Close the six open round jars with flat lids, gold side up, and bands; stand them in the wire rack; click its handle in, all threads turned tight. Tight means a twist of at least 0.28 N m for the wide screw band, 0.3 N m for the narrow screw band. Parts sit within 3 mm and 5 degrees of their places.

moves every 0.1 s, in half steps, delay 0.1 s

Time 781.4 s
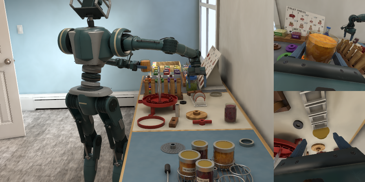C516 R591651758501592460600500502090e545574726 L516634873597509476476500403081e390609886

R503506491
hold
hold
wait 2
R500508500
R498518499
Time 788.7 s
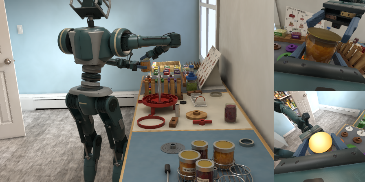C516 R509619874436545562570500572077e555572769 L516634873597509476476500403081e390609886

hold
hold
R500500500
R500500500500500500513
hold
hold
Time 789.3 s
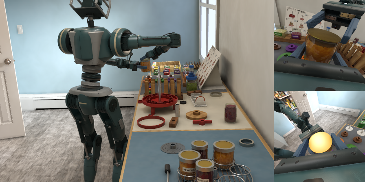C516 R509620874436545562570500572080e555573769 L516634873597509476476500403081e390609886

hold
hold
hold
R505488493
R514474486498500499514
R531468466497510497500
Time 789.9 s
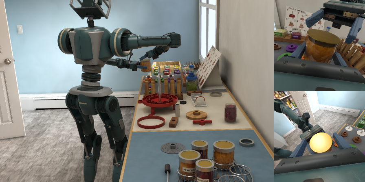C516 R510618873436545562570500572090e555572768 L516634873597509476476500403081e390609886

R551472446494520494500
R570492423490536492500
R581516410486548491500
R583528402482552491500
R586528401482552491500
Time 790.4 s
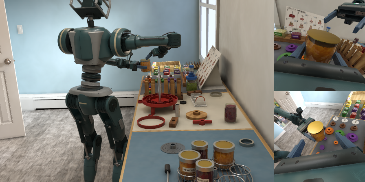C516 R526616855459554573587500549104e553569745 L516634873597509476476500403081e390609886

R590530402481552493500
R592534403479554495500
R594538408478552496500e449528427
R599542412479552499500e456522444
R605546420480550502500e468516463
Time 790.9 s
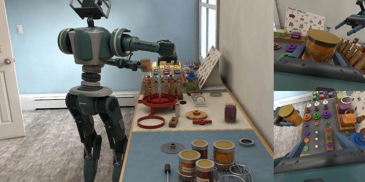C516 R550625830498568573600500503104e539577718 L516634873597509476476500403081e390609886

R608548428480548502500
R610552435482546502500
R609554443483544505500
R611558450485540505500e521494524
R612558453485540505500e527496533
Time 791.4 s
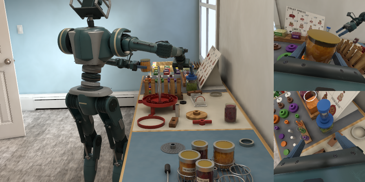C516 R579638812523579556592501461104e536578714 L516634873597509476476500403081e390609886

R612556455487540506500
R610556454487540506500
R610558454487540508500
R606554457488540509500
R596548462491536507500
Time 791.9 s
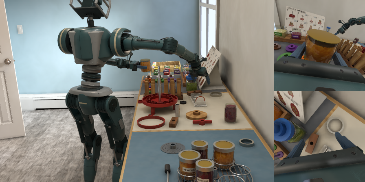C516 R608654799534587535572500430104e545574726 L516634873597509476476500403081e390609886

R582542467493530508500e530504572 Le500502500
R557530478496522505500e521510554
R533522486497514503500
R516506497
R504502499
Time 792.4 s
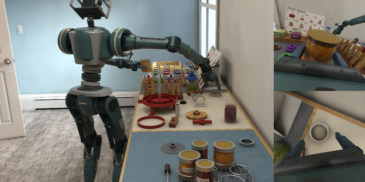C516 R624663793535591523555500417104e552574742 L516634873597509476476500403081e390610886

R500500500500500500500
hold
hold
R502512505
R507524509
R513536511
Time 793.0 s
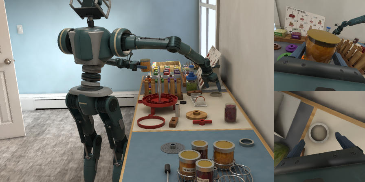C516 R625665793535591523555500417104e552575744 L516634873597509476476500403081e390610886

R515540512
R513536511
R510526508
R507516505
R503510503
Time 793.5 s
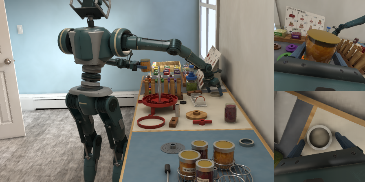C516 R628673796535591523555500417104e554581754 L516634873597509476476500403081e390610886

R502504501
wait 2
R500500500
hold
R500500500500500500460
R500498500500500500460
R500498500500500500460
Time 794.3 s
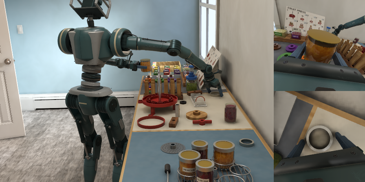C516 R629674796535591523555500417101e554582755 L516634873597509476476500403081e390610886

R500500500500500500460
R498500499500500500460
R498500499500500500490
R501498498500500500490 L498498499
R501486498500500500490 L487496500
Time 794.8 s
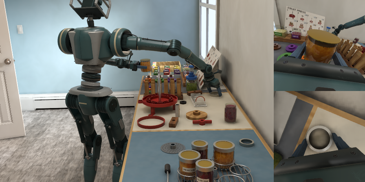C516 R628674796535591523555500417083e554582755 L516634873597509476476500403081e390610886

R498470499500498500500 L470496500
R484442503500494500500 L447496500
R469420504500488500500 L428498500
R448408509500480500500 L417498500
R430406513501472503500 L415496502
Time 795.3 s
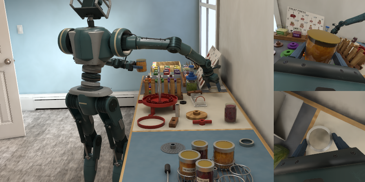C516 R626663797534591524559500419083e553575747 L505634873597509476476500403081e380610887

R421404514501468503500 L415496502
R419404514500468500500 L415496500
R418404516500468500500 L415496500e419484488
R417404517499466502500 L413496499e420478487
R414408522499462502500 L415498500499500497500e421476483
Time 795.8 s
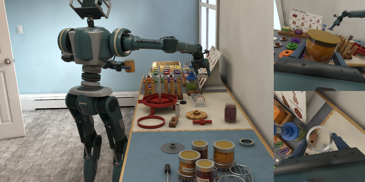C516 R606638800527590533578499438083e544574725 L483633873597509476476500403081e357607886

R411414530499458502500 L417496500e427476478
R405424541499452502500 L425496501
R401434552501444503500 L439498500
R399450564501438503500 L458498500
R397464574499434502500 L475498500
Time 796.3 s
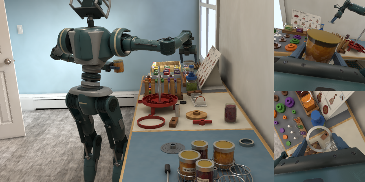C516 R582616809512591541596499473083e541574721 L462633874597509476476500403081e339601881

R399478581499432502500 L489498500
R404488587502432501500
R405496587502430501500
R405498587500430500500e531470592
R406500586500432500500e528464601
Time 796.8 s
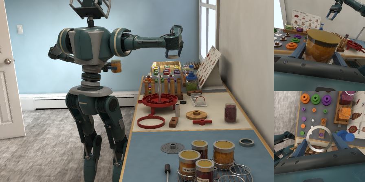C516 R556610831486591540594500535083e550569736 L459633874597508476476500403081e336600879

R409498584502432501500
R407500584501430503500
R409500584500430500500
R409498582500432500500
R411498579502432501500
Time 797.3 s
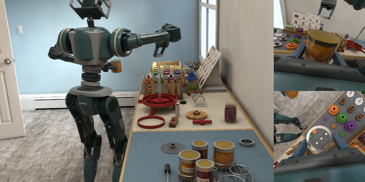C516 R531610854464591522554500584083e555562767 L459633874597509476476500403081e336600879

R420500571502440501500e472492620
R434500561502450501500e467492605
R456500542502464501500
R472498524502478501500
R488500511501490498500
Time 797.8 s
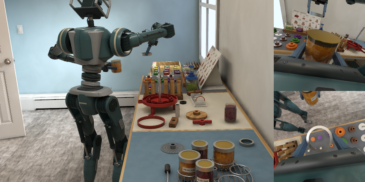C516 R512610871457590502506500600083e548560796 L459633874597508476476500403081e337600879

hold
R500500500500500500500
hold
B499500500
B495498499
